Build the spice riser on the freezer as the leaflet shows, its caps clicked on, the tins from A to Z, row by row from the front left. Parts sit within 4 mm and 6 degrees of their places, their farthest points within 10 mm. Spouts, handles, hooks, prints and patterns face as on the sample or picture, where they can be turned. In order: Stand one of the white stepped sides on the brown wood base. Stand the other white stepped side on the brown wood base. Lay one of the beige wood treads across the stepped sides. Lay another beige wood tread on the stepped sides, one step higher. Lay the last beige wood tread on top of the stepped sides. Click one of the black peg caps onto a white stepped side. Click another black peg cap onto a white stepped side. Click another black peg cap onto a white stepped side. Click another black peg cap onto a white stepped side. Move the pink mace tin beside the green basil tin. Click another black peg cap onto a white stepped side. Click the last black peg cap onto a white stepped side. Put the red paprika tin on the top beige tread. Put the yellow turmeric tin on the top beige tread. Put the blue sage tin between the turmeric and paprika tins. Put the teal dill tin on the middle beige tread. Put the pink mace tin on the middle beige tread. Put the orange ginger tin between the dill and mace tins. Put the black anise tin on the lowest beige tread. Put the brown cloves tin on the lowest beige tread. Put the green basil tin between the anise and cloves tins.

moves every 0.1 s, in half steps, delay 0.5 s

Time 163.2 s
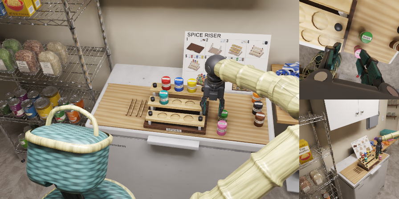C543 R554736471499600500597501476055e598646362

R498500501
R498498501
hold
R498506501
R498520501497502499500e502506512
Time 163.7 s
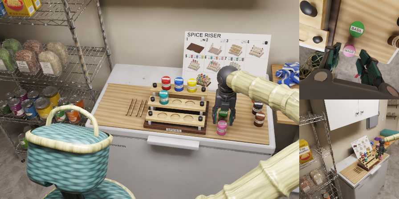C543 R562744467499600500597501477055e601649359

R498530501e503510516
R498536501
R500530500
R498518501
R497510499
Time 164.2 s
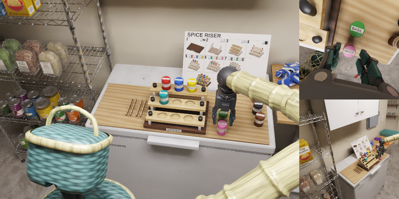C543 R561746467500600499597500476055e601649360

hold
hold
R500498500500500500480
hold
hold
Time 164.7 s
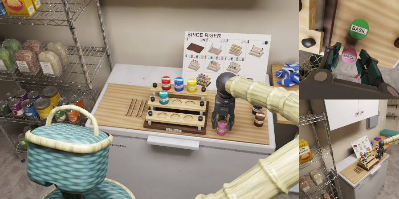C543 R561752467500600499597500476055e601651363

hold
R498496501
R498482501
R498462501
R494434502e494484483
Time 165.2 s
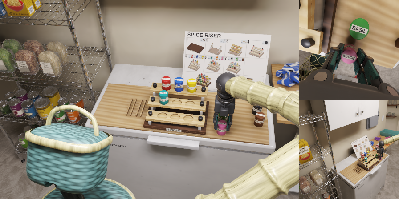C543 R561752467500600499597500476039e601651363

R489410506e490478482
R478400516e477466495
R464402529e464458512
R447414542e454454533
R435430552e447456548
R425448560e443460562
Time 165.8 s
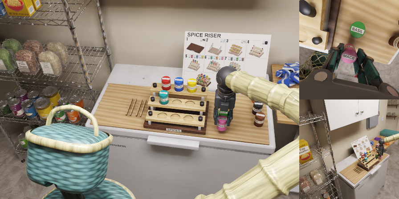C543 R560737468500600499597500476039e600647360

R421464565e441468569
R419480566e442474571
R424496560e445484568
R442510547e460492554
R462524532e477502538
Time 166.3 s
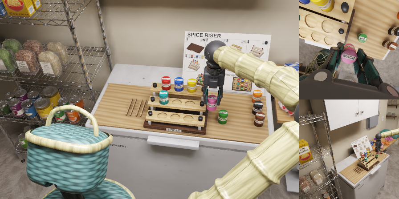C543 R544717481500600498597500476039e587636370

R484540514e495508523
R497550503e505512515
R502542499e507510508
R499528498e504508505
R499512498e503504501
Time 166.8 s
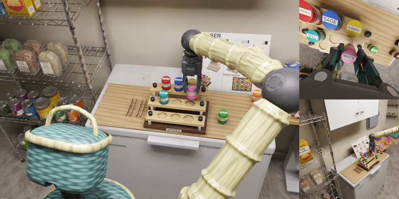C543 R529718494500600498597499476039e574632386

Re502502499
hold
R498500501
hold
hold
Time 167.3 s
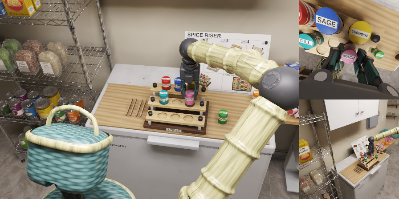C543 R528727494500600499597500476039e574634389

R499500498502502499500
R500504500
R500508500
R500510500
R500510500
R500508500
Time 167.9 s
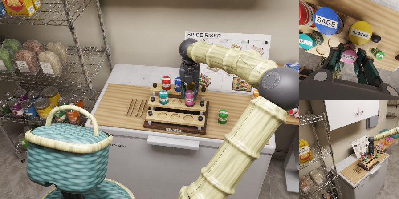C543 R528727494500600499597500476039e574634389

R500510500
R500510500
R500506500
hold
hold
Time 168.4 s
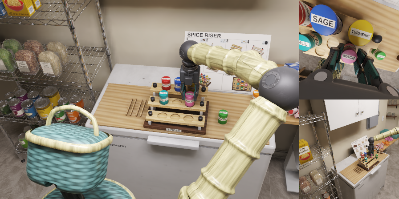C543 R529730494500600500597500475039e574635390

R497504499500500500510
R497504499500500500508
R500502500
hold
R500490500
R497476499
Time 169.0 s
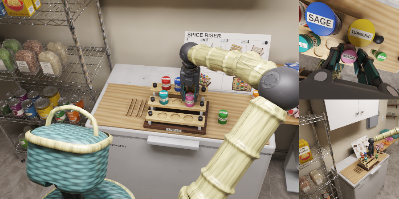C543 R529731494500600500597500475039e574635390

R497452499e501490485
R500426500e499486479
R514414504500500500508e498484477
R532420508e503490478
R560442513e513502483
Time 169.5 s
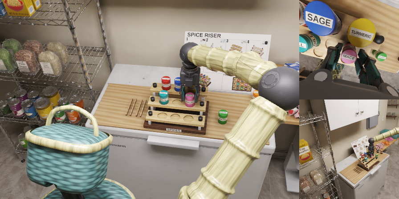C543 R529731494500600499597500475047e574634389

R585472519e524516490
R597500524e531526498
R601518524e532532502
R597530524e529532505
R594536522e528534507
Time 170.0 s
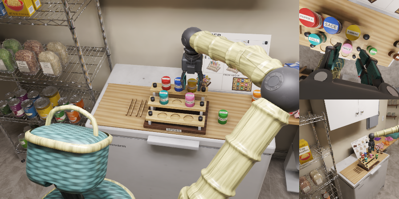C543 R534711495500600500597500475055e575632384

R594540520e527536510
R592544521e525536510
R592546521e524538513
R589546520e522538514
R588550521e520538516
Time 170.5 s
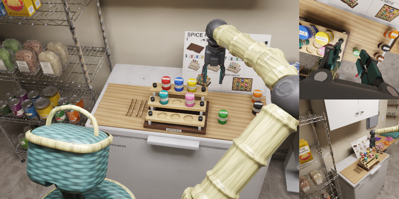C543 R562715502499600499597500475055e584640385

R586550521e519538519
R586552521e517540519
R585552519e514542523
R578548517e512540521
R562540514e508534518
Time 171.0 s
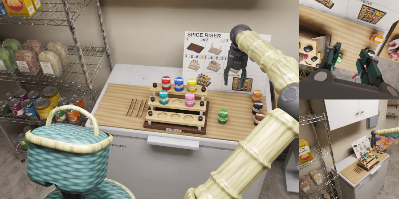C543 R587727507499600499597500475055e590651389

R544530512
R526518508
R512508504
hold
hold
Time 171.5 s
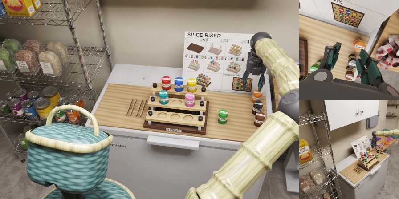C543 R608740512499600499597500475055e594662395

hold
hold
R497512499
R497526499
R497536499
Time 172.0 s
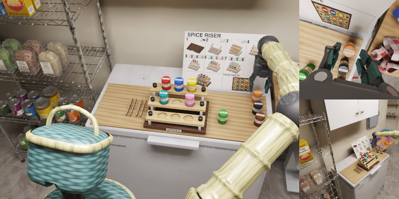C543 R613743513500600499597500475055e594664396

R498534501
R500526500
R499514498
hold
hold
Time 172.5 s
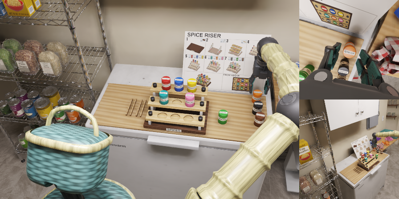C543 R613748513500600499597500475055e594665397

R498498501502500499480
hold
hold
hold
R497496499
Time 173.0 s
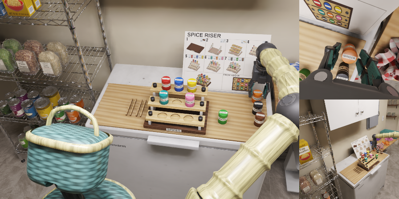C543 R613752513500600499597500475055e595667397

R497482499
R497464499e499490496
R493440498e497484492
R484420497e490472491
R466410495e485462488
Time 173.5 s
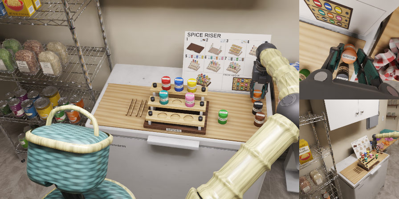C543 R613752513500600500597500475039e595666397

R447408493e482456485
R433416489e480454486
R426424488e480456484
R421434487498500501500e480460484
R415438487e478460486
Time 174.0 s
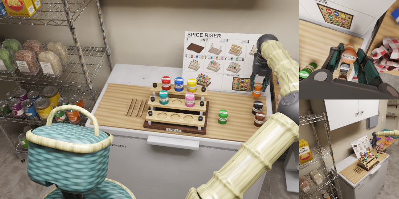C543 R610736512500600500597500475039e593660394

R409444487e476460487
R408450485e476462487
R406454486e475464490
R404458485e474466492
R402464485e472466493
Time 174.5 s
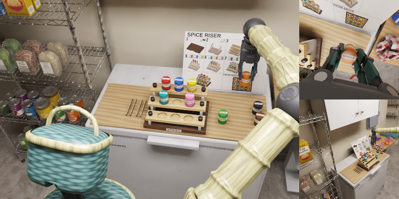C543 R590716509501600500597500475039e588648389

R401468483e469468496
R399472484e470470498
R397476485e468470500
R399484484e467470503
R397490483e465474504
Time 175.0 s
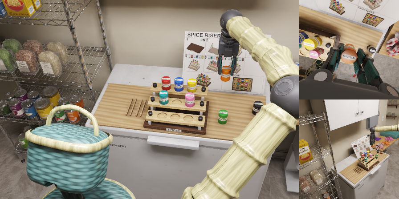C543 R564705505501600500597499475039e581638387

R397500485e465478508
R400512486e466480512
R408534485e470486517
R420554488e476494521
R446578491e490506525
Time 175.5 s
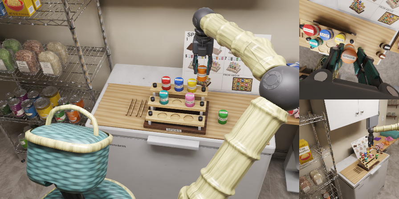C543 R537699501501600500597500475039e571630387

R473590497e500516525
R493584498e508520523
R500568500e508518518
R500544500e505512513
R500526500e503508508
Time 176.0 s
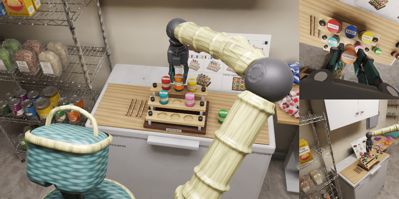C543 R514711498501600500597499475039e564627391

R499512498
hold
hold
R500498500
hold
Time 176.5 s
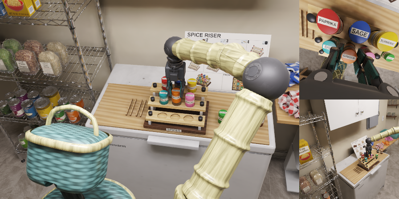C543 R514727498500600500597500475039e565631396

hold
R500500500
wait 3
R500502500
R500506500
R500508500
R500508500
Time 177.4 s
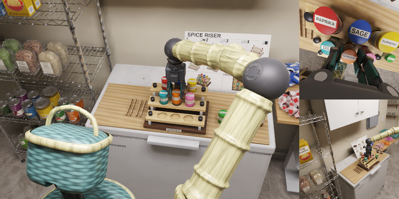C543 R514727498500600500597500475039e565631396

R500508500
R500508500
R498510501
R498510501
R498506501
hold
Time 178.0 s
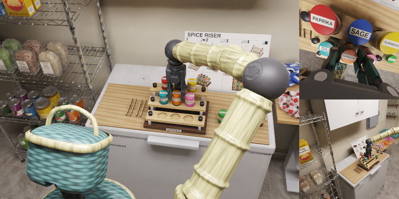C543 R514730498500600500597500475039e565631397

R500504500
hold
hold
R500500500
hold
hold
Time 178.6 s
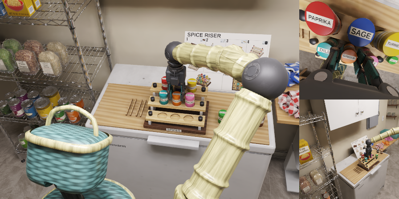C543 R514731498500600500597500475039e565632397

hold
R498500501500500500510
R498500501500500500508
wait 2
R500494500
R500480500
R502456499
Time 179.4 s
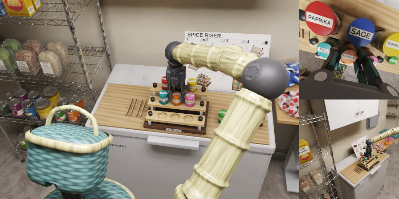C543 R514731498500600500597500475048e565632397

R506428498e500484477
R522416497498500501508e509486471
R556424497e522494465
R583444497e536504462
R600470495e544516463
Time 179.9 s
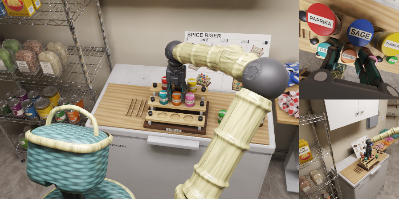C543 R514728498500600500597500475047e565630396

R606488495e546522469
R609504496499500498500e548526473
R609514496e547528475
R606522495e545532476
R606526495e543532479
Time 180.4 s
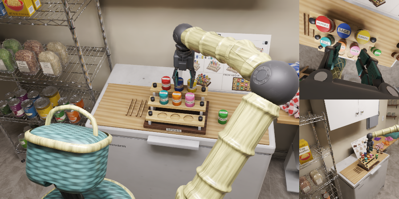C543 R528710497499600499597501475055e572630386

R604530496e540534482
R604536496e539534484
R601540497e536536488
R598542496e534536488
R596548496e533538491
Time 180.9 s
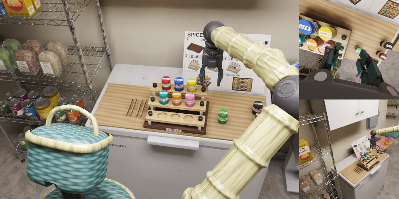C543 R560714496499600499597501475055e585639380

R594552495e532538493
R590558496e528540497
R582560497e525538498
R563558497e522534501
R542550498
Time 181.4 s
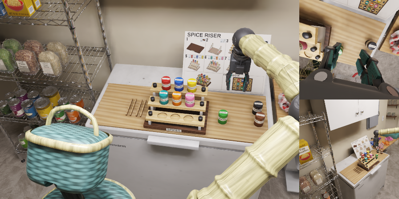C543 R585723495499600499597500475055e595649376

R521534499
R506520498
R499508498
hold
R498498501
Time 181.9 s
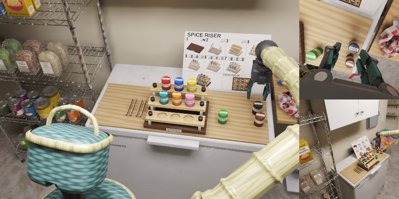C543 R608741494499600499597500475055e601658377

hold
hold
hold
R496498499
hold
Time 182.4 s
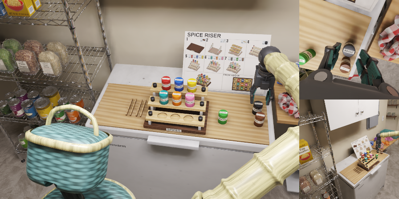C543 R609744494500600499597500475055e602659377

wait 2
R497512499502498499500
R497526499
R499534498
R500534500
R500526500
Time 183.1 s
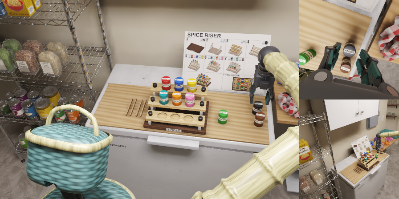C543 R608743493500600499597500475055e602659377

R498514501
R498504501
hold
R497498499500500500480
hold
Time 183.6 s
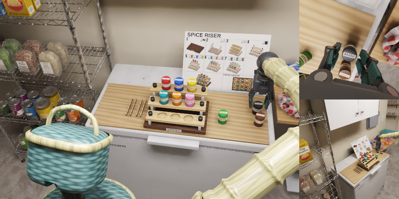C543 R609752493500600500597500476055e602661378

hold
hold
R500496500e503506497
R500482500e502502495
R497462499
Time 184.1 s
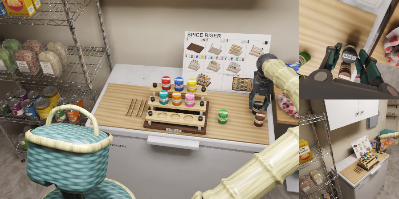C543 R608752493500600500597500476040e603662378

R491432499
R482414498
R459410497e483464487
R435418495e482464489
R418428495e478460491
R407436494e475460494
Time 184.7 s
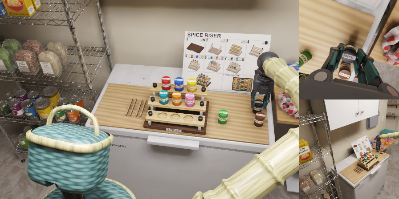C543 R608747493500600500597500476039e602660376

R403448493e472462497
R401454494e470462500
R398458493e471462502
R396460492e468464505
R394466492e467466507
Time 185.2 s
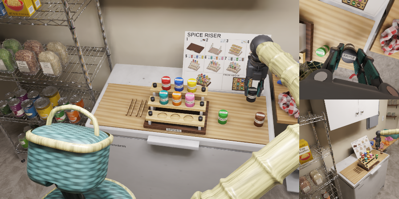C543 R591724492501600500597499476039e596649373

R392468495e463466511
R392472493e462464513
R392476493e460466514
R392482493e459468516
R392486493e456470519
